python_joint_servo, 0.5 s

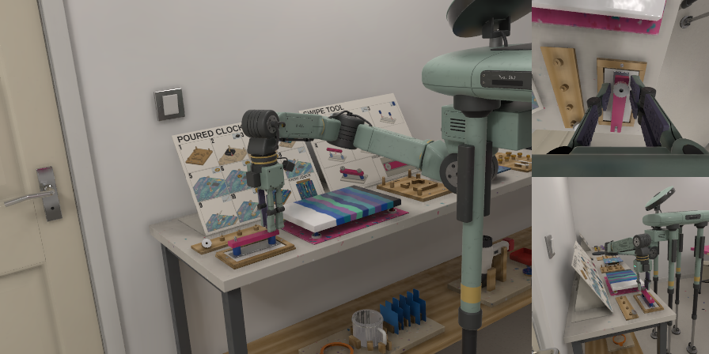R joints -14 102 -76 95 -77 103 -162, 454 455 72, 0 0 -100, -100 -8 0, 31. Torso joints 581. Base. Camera -660 1100 539, 83 -48 -26, -52 -85 -9
arm.servo_j([-0.250, 1.773, -1.323, 1.664, -1.336, 1.794, -2.830])
arm.gripper.move(0.031)
torso.move(0.581)
base.move(0.000, 0.000, 0.000)

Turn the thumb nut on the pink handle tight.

arm.servo_j([-0.249, 1.774, -1.323, 1.664, -1.335, 1.793, -2.824])
arm.gripper.move(0.020)
